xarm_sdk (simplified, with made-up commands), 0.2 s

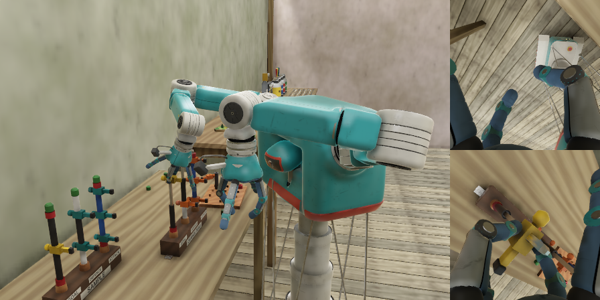R 438 -167 266, 27 -35 -90, -56 -82 15, 17, tips 0 -14 123, 85 0 117, 0 16 123, -85 0 118. L 389 360 366, 0 0 -100, 75 -66 0, 30, tips 0 22 123, 96 0 109, 0 -22 123, -96 0 108. Base. Camera 666 1101 728, -30 -91 -28, -95 32 -2
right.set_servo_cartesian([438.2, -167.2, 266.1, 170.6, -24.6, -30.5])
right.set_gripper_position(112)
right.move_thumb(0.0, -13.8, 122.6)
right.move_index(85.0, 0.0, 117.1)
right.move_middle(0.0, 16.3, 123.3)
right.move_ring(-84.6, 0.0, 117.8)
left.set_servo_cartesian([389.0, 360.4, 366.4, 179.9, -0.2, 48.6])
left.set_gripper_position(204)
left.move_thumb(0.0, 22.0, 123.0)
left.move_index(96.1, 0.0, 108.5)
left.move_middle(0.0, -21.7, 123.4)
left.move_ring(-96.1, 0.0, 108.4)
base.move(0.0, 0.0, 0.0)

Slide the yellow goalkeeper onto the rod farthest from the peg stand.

right.set_servo_cartesian([437.8, -167.5, 257.5, 166.6, -32.1, -27.1])
right.set_gripper_position(12)
right.move_thumb(0.0, -9.2, 120.7)
right.move_index(84.0, 0.0, 118.1)
right.move_middle(0.0, 8.3, 119.8)
right.move_ring(-88.7, 0.0, 114.7)
left.set_servo_cartesian([388.9, 360.5, 366.8, 179.8, -0.2, 48.6])
left.set_gripper_position(208)
left.move_thumb(0.0, 22.1, 123.0)
left.move_middle(0.0, -21.8, 123.4)
left.move_ring(-96.2, 0.0, 108.3)
base.move(-0.2, 0.0, 0.0)
